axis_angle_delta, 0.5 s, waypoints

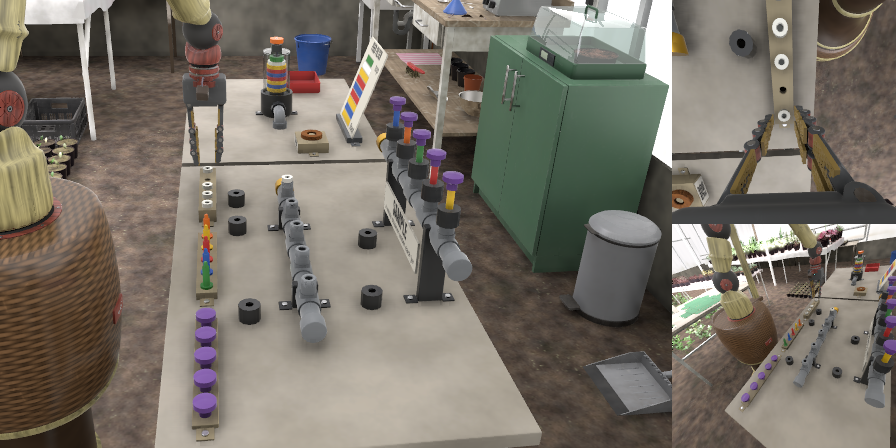R 311 461 74, -1 0 -100, -99 -10 1, 34. Camera 504 -1079 697, 6 89 -46, 100 -5 4

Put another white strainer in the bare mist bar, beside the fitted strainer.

position: 0.1 0.1 -2.2; rotation: -0.25 -0.97 -0.01 0.3; gripper: 1.8
